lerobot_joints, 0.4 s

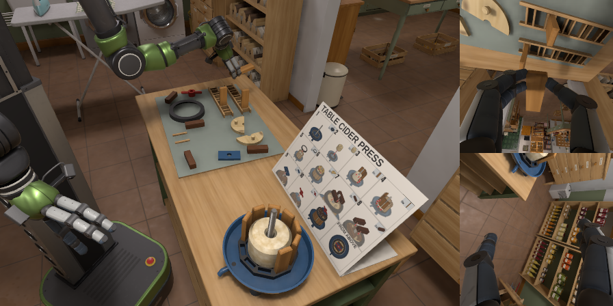R joints -8 -16 133 0 -106 0, 458 -169 295, 76 10 -64, 63 9 77, 126, tips 0 -75 146, 12 74 147, -12 74 147. L joints 63 7 92 -37 -75 -87, 273 713 189, 24 32 -92, -82 57 -2, 25, tips 0 21 144, 12 -21 147, -12 -21 147. Torso joints 822. Base. Camera 818 -306 773, -36 65 -67, 87 49 1
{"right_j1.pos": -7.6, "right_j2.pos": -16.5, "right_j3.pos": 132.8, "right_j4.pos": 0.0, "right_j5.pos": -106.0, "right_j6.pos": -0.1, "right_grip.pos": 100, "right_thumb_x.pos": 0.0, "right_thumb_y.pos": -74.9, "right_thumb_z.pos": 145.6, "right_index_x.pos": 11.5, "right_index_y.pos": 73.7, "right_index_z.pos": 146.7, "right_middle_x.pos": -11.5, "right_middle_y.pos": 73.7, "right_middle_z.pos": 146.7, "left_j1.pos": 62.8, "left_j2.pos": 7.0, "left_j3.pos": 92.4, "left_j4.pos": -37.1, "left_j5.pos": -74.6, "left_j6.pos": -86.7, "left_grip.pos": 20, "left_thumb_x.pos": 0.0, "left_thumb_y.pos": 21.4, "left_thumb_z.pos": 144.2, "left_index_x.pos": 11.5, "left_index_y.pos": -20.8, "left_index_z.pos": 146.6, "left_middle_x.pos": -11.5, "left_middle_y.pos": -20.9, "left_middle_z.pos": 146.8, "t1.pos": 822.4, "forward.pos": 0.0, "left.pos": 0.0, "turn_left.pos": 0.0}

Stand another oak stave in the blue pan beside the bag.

{"right_j1.pos": -7.6, "right_j2.pos": -16.5, "right_j3.pos": 132.8, "right_j4.pos": 0.1, "right_j5.pos": -106.0, "right_j6.pos": -0.1, "right_grip.pos": 100, "right_thumb_x.pos": 0.0, "right_thumb_y.pos": -74.8, "right_thumb_z.pos": 145.6, "right_index_x.pos": 11.5, "right_index_y.pos": 73.6, "right_index_z.pos": 146.8, "right_middle_x.pos": -11.5, "right_middle_y.pos": 73.6, "right_middle_z.pos": 146.8, "left_j1.pos": 60.2, "left_j2.pos": 9.1, "left_j3.pos": 89.4, "left_j4.pos": -44.5, "left_j5.pos": -68.8, "left_j6.pos": -123.0, "left_grip.pos": 8, "left_thumb_x.pos": 0.0, "left_thumb_y.pos": -9.1, "left_thumb_z.pos": 129.6, "left_index_x.pos": 11.5, "left_index_y.pos": 6.7, "left_index_z.pos": 134.2, "left_middle_x.pos": -11.5, "left_middle_y.pos": 7.6, "left_middle_z.pos": 133.8, "t1.pos": 822.4, "forward.pos": -0.2, "left.pos": 0.1, "turn_left.pos": 0.0}
